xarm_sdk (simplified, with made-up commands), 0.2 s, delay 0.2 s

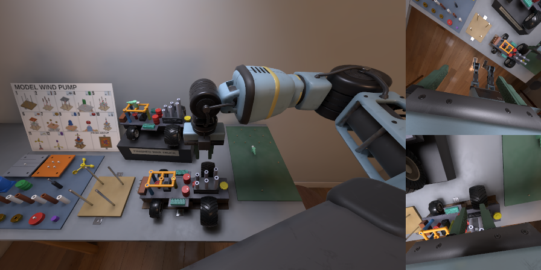R 461 -129 152, 0 1 -100, -33 -94 0, 30. L 367 225 464, 0 0 -100, 0 -100 0, 110. Base. Head -20 45. Camera 190 -28 534, 66 -24 -71, -34 -94 0
right.set_servo_cartesian([460.8, -128.9, 152.5, -179.8, 0.3, -19.5])
right.set_gripper_position(229)
left.set_servo_cartesian([366.9, 225.3, 463.6, 180.0, 0.1, 0.0])
left.set_gripper_position(850)
base.move(0.0, 0.0, 0.0)
head.move(-20.0, 45.0)

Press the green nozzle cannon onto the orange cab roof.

right.set_servo_cartesian([478.1, -228.6, 121.7, -179.9, 0.3, -19.4])
left.set_servo_cartesian([366.8, 224.9, 463.9, 180.0, 0.0, 0.0])
base.move(0.1, 0.0, 0.0)
head.move(-19.9, 44.9)
